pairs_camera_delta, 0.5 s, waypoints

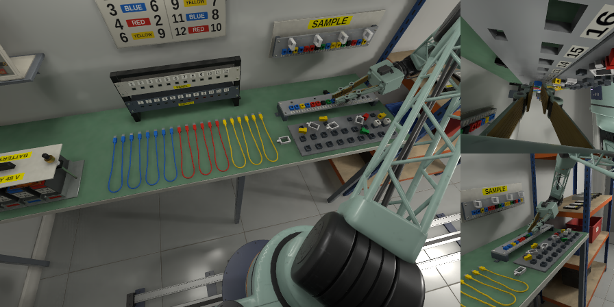R 507 -264 960, -90 38 22, 21 82 -54, 20. Base. Camera 1579, 0 -55 -84

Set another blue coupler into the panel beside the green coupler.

position x=+0 y=+0 z=+0 rotation rx=+0.0 ry=+0.0 rz=+0.1 grip=+10 | base forward=+0 left=+0 turn_left=+0.0
